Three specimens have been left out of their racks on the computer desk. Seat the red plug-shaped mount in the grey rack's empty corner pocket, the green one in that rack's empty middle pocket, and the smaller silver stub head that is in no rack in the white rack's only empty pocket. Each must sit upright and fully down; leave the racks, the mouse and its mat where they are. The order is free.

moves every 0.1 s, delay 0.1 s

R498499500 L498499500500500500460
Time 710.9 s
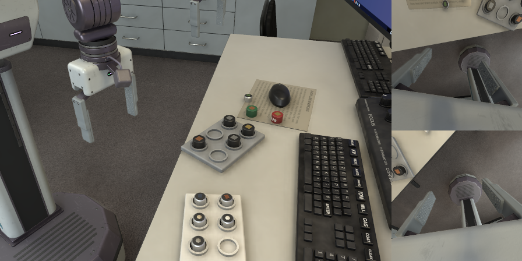C535 R461601401500600500439500421104e407520377 L510586495500600500439500421104e468496538

R497499499 L500503501498501497460
R496499497e499497500 L504510504494502493460
R493499494e495494497 L508519507491503488460
R491499491e491490495 L511527510488504485460
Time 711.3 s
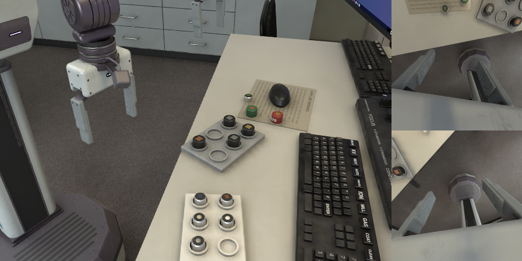C535 R460601400500600500439500421104e407520376 L512589496506600496438500422085e468498542

R488499487e489489493 L513531509487505484461
R486500483e486488491 L515532508486506484500
R485500482e485488491 L518531505486505484500
R484500480e485491490 L520531503485505484500
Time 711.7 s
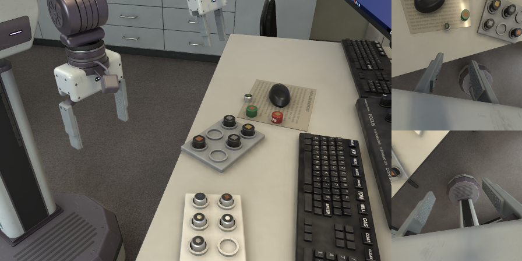C535 R456601395500600500439500421104e402515373 L518601500525594477432500426050e466515562

R486499483 L520525500487504486500e493599532
R489499487 L517519495490504489500e497605514
R491500490 L514515494492503492500e496587501
R491500490 L512515496493503493500
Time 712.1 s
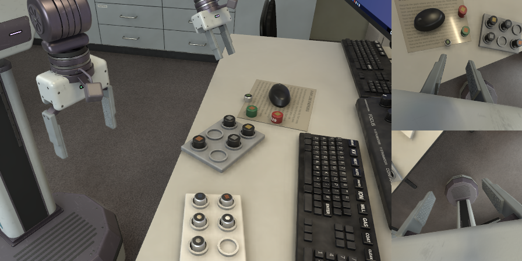C535 R451601389500600500439500420104e397512369 L526611499539583460428500431042e463552575

R490499489 L516516497493503492500
R489499489 L521519493492504491500
R490499490 L526522489492504493500
R493499493 L527523486494505495500e505528483
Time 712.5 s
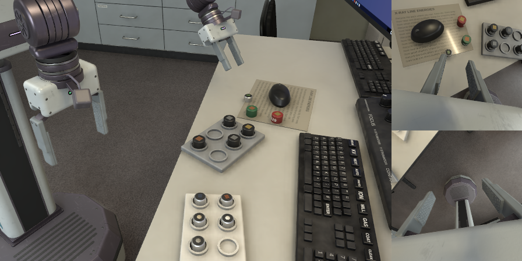C535 R448600385500600500439500421104e393512366 L533619496544574449424500434042e460574574

R496500495 L525524486497505497500e511524478
L521525487e512522476
L514522491500502499500
R498499501 L507517495
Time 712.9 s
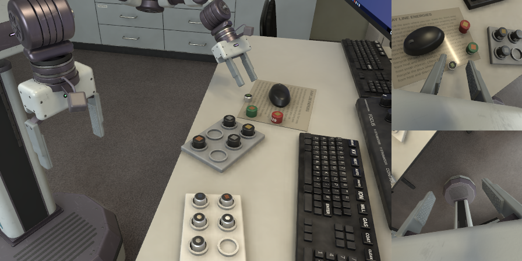C535 R447601383500600500439500420104e391512364 L543629491543571444421500439042e462583567

L502509498
hold
hold
hold
hold
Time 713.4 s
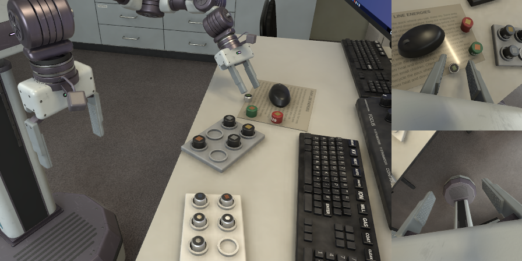C535 R447600384500600500439500421104e392512364 L544633490543571444421500439042e463587564

hold
R497499500 L498497501
L497497501
hold
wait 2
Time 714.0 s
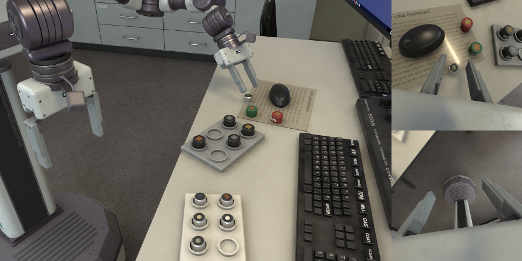C535 R447600384500600500439500421104e391512364 L544632490543571444421500439042e463586565

L498506500
L497513500
L497517500500500501500
L498513500
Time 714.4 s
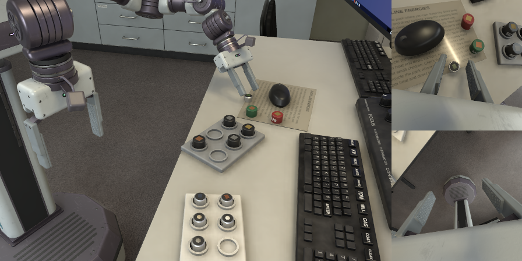C535 R447600384500600500439500421104e391512364 L544636490543571444421500439042e462587565

L499508499
hold
L499500500
hold
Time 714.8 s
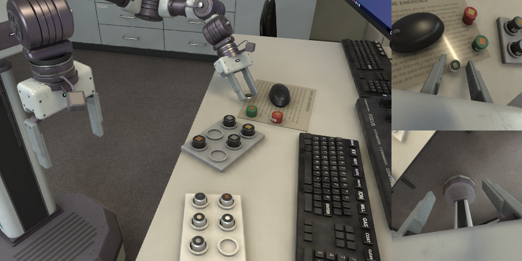C535 R447600384500600500439500421104e391512364 L544639490543571444421500439042e462589564

L498499500500500499474
L498499500
L498499500500500500500
hold
hold
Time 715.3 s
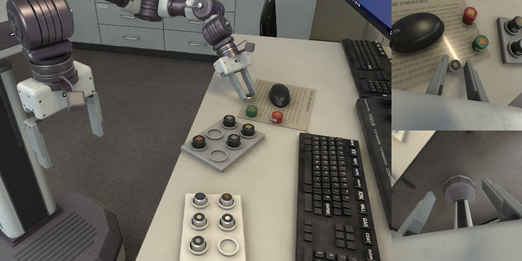C535 R447600384500600500439500421104e391512364 L544639490543571444421500439029e462590564

hold
hold
L498499500500500500491
hold
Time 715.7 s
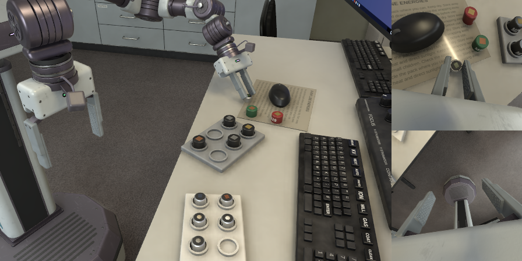C535 R447600384500600500439500421104e391512364 L544639490543571444421500439024e462590564

hold
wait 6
L498489500
L497477497
L496466484
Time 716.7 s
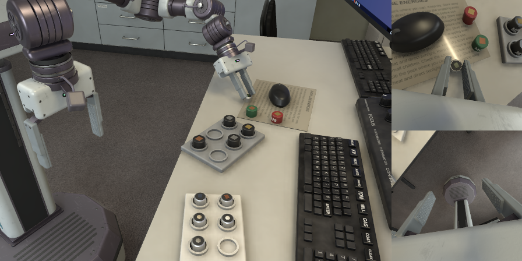C535 R447600384500600500439500421104e391512364 L544639490543571444421500439024e462589564

L493466467
L490472453
L489480445
L488486442
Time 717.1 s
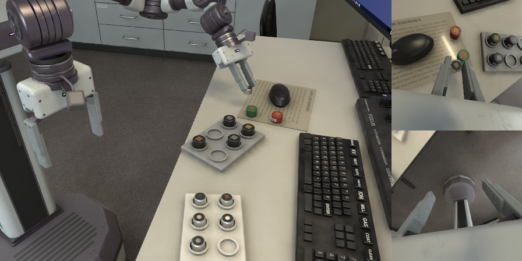C535 R446600384500600500439500421104e391512364 L542627479543571444421500439024e467587559

L488489441
L488491442
L488493441
L488494441
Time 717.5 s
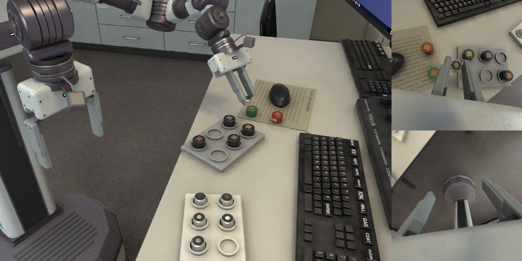C535 R447600384500600500439500421104e391512364 L538623457543571444421500439024e475591543

L488495441
L487496442
L487497442
L487498441
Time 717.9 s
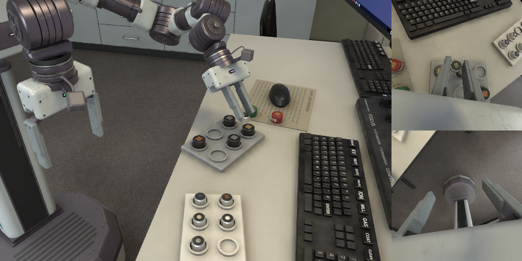C535 R447600383500600500439500421104e391512364 L534621433543571444421500439024e480594523

L488498441
L488499442
L488500442
L487501442
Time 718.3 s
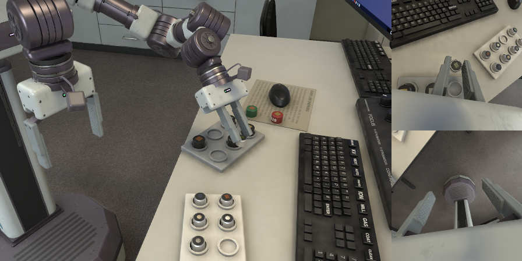C535 R447600383500600500439500421104e391512364 L530621410543571444421500439024e481594503

L487501442
L487502442
L488504443
L488505442
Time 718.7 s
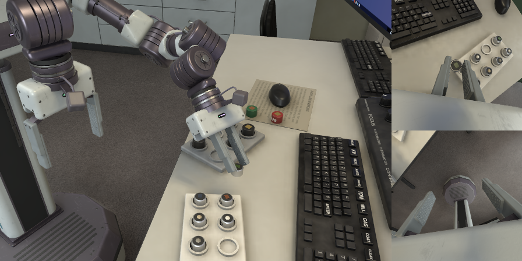C535 R447600383500600500439500421104e391512364 L525622387543571444421500439024e478592484

L489507443
L489509446
L490512452
L493513467
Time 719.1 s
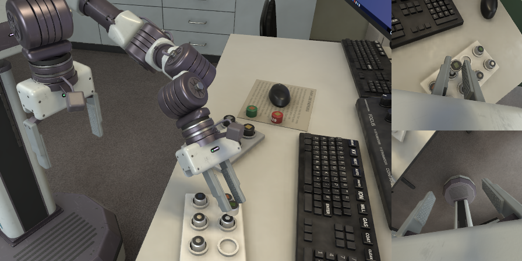C535 R446600383500600500439500421104e391512364 L521625364543571444421500439024e472586465

L496514482
L499509494
L500504500
hold
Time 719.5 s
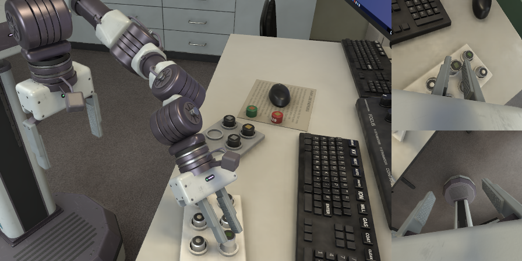C535 R446600383500600500439500421104e391512364 L519630354543571444421500439024e466583456

hold
hold
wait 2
L499499503
hold
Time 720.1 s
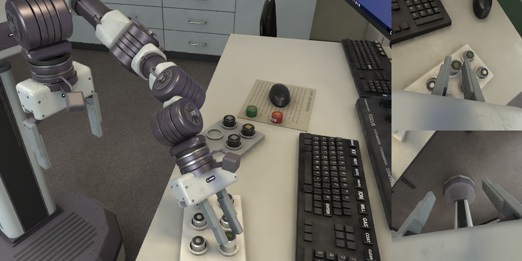C535 R446600383500600500439500421104e391512364 L520631354543571444421500439024e466583456

hold
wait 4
L499500503
L499503504
L499506504
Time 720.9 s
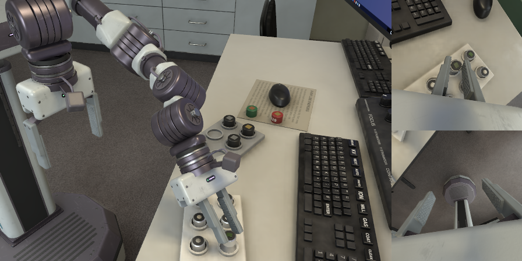C535 R446600383500600500439500421104e391512364 L520631354543571444421500439024e467583456

L499507503
L499508502
L498509502
L498508502
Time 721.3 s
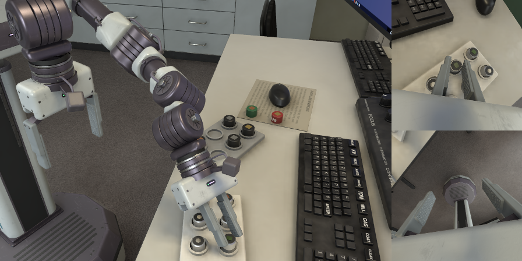C535 R446600383500600500439500421104e391512364 L520635355543571444421500439024e466585457

L498506502
hold
hold
hold
L499500502500500500510
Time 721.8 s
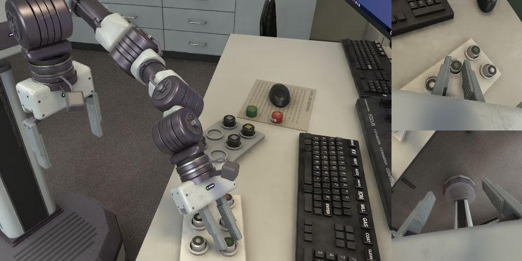C535 R446600383500600500439500421104e391512364 L520637355543570444421500439024e466586457

hold
L499499502
hold
hold
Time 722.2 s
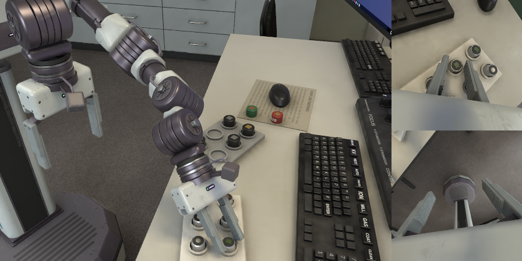C535 R446601383500600500439500421104e391512364 L520637355543571444421500439034e466586457

hold
hold
L498492501
L499486502
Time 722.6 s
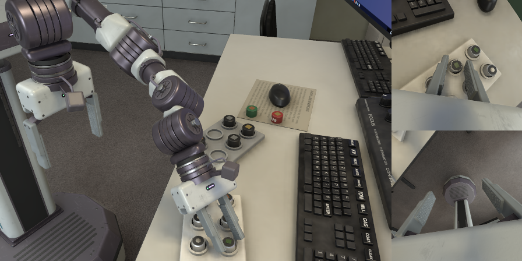C535 R446600383500600500439500421104e391512364 L520637355543571444421500439034e466586457

L501481508
L505482516501500501515
L510483531502500501500e517498521
L516485544502500501500
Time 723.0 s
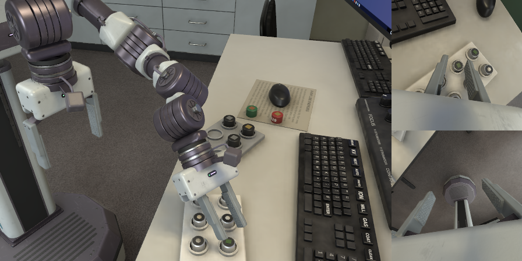C535 R446600383500600500439500421104e391512364 L521630358543571444421500439039e468585459

L519488553502500501500
L520490554502500502500
L520492554502500502500
L520494555502500502500
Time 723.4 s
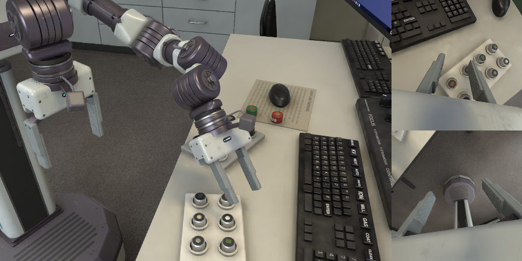C535 R447600383500600500439500421104e391512364 L529626378542573446421500439049e476587473

L520496555502500502500
L520497555502500502500
L520497555502500502500
L519497555502500502500e511493535
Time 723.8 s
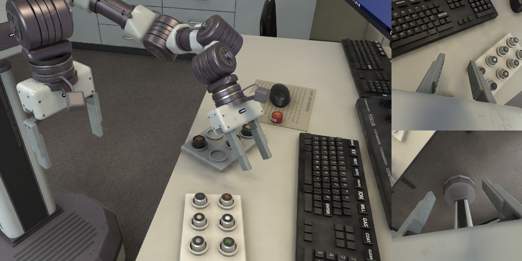C535 R446600383500600500439500421104e391512364 L537624399540575448421500439049e481589488

L519498554502500502500
L520498554502500501500
L519500553502500501500
L519500553502500502500
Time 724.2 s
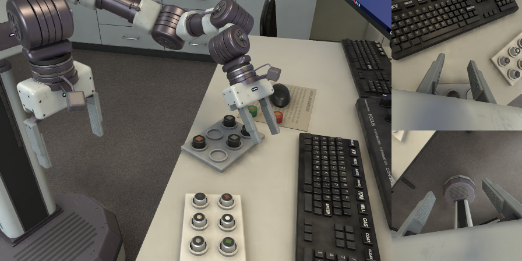C535 R447600384500600500439500421104e391512364 L545624421539577450421500439049e484587503

L519502554502500502500
L520502554502500501500
L519505554503500501500
L519506552502500501500
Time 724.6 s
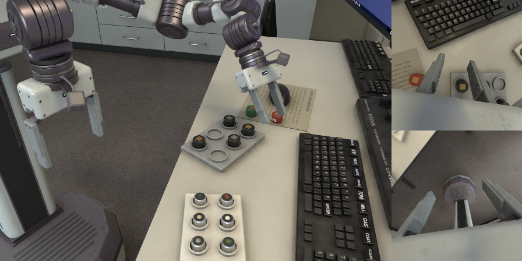C535 R447600384500600500439500421104e391512364 L553625442537579452421500439049e486584516

L518509549502500502500
L515512544
L510514530502500501500
L505515517
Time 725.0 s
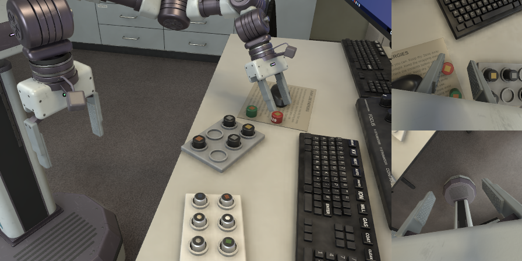C535 R447600384500600500439500421104e391512364 L561629461535581454421500439049e486581525

L500510505
hold
L498499500
hold
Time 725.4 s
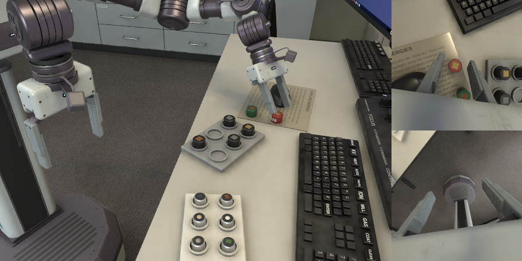C535 R447600383500600500439500421104e391512364 L561633463535582454421500439049e485581526

hold
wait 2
L498498498
L498498497
hold
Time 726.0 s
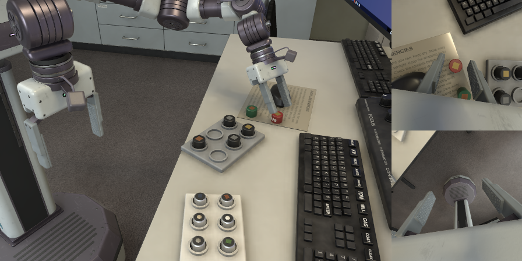C535 R447600384500600500439500421104e391512364 L562633463535582454421500439049e485581526

hold
hold
L497506501
L496513501
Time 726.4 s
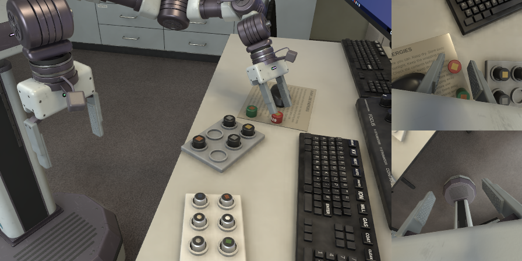C535 R447600384500600500439500421104e391512364 L562633463535582454421500439049e485581526

L496516501
L497513500
L498508500
L498503499
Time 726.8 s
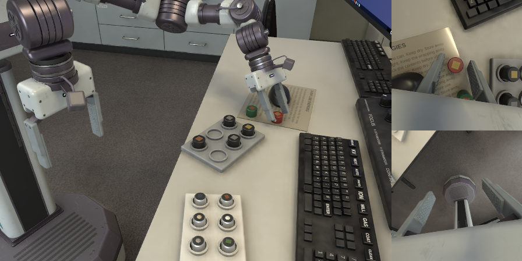C535 R447600384500600500439500421104e391512364 L561639463535582454421500439049e484584526

L498500500
L498499500
L498499500500500500474
L498499500
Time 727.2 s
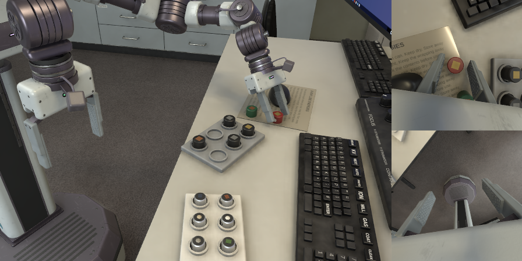C535 R447600384500600500439500421104e391512364 L561640463535582454421500439049e484585526

hold
hold
hold
hold
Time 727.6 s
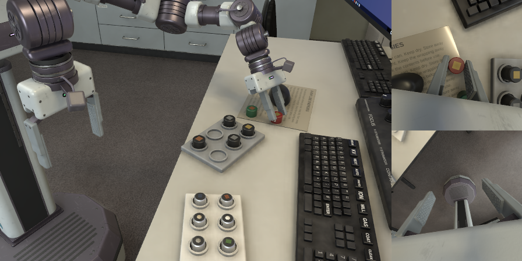C535 R447600384500600500439500421104e391512364 L561640463535582454421500439031e484585526

hold
hold
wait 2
L498488500
L497477499
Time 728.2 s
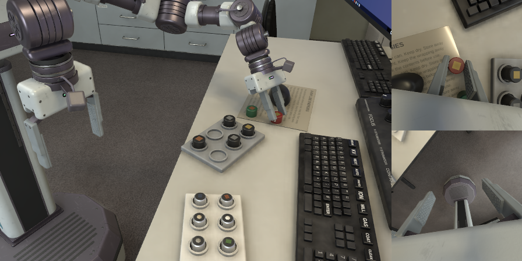C535 R447600384500600500439500421104e391512364 L561640463535582454421500439031e484585526

L489466491500503500500
L479463480500507500500e506486496
L469469471500511500500e506485497
L462478464500512500500e506484498
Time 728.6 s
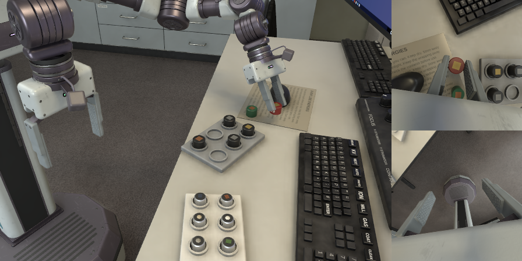C535 R447600384500600500439500421104e391512364 L557629460533582453418500442031e485581526

L458486460500513500500e505486497
L457492459500513500500e505487494
L457496460500513500500e505490490
L456498459500514500500e504493487
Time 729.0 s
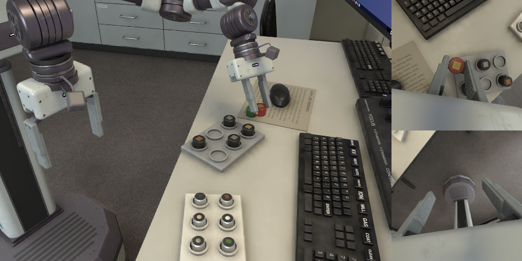C535 R447600383500600500439500421104e391512364 L543623445526582449410501456031e487576526

L456501459499513500500e504498482
L457503459499513501500
L460507463500513501500
L464510467500513500500
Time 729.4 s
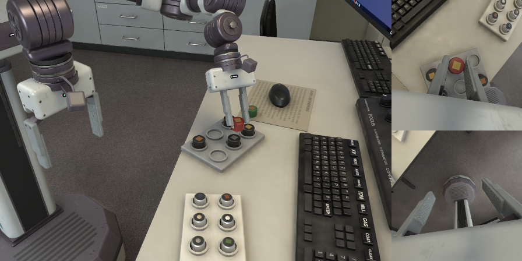C535 R447601384500600500439500421104e391512364 L526624429516582445404500473031e488574521

L474513477500509500500
L485513488500505500500
L494508496
hold
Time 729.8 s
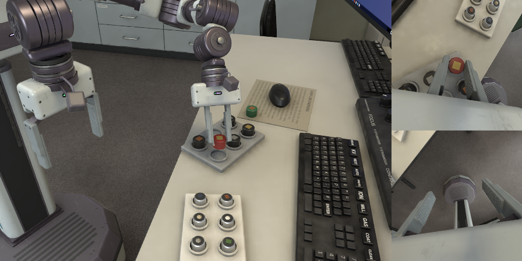C535 R447600383500600500439500421104e391512364 L516629419508582444401500486031e488578514

hold
hold
L499501501
L499505503
L499509503
